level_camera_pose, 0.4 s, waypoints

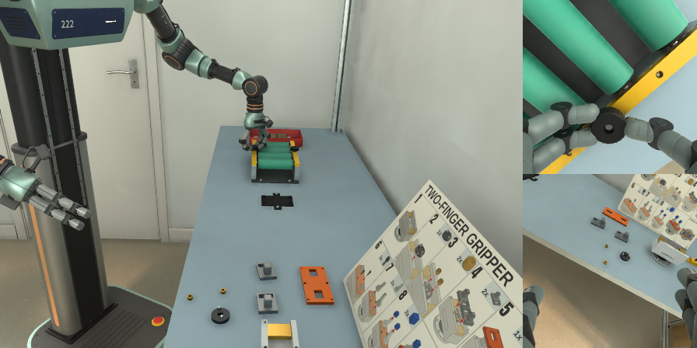R -333 403 688, 83 56 7, 35 -41 -84, 126, tips 0 -75 146, 12 74 147, -12 74 147. L -9 533 1421, 0 100 0, -73 0 -69, 20, tips 0 20 128, 12 -17 130, -12 -17 130. Base. Camera 1406, 1 41 91, 100 -3 0
R417601422583556507535459416126t500500500i500500500m500500500 L498633605500600500427500431020t500500500i500500500m500500500 B500500500

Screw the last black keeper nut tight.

L498633605500600500400500504005t500483491i500515493m500514494
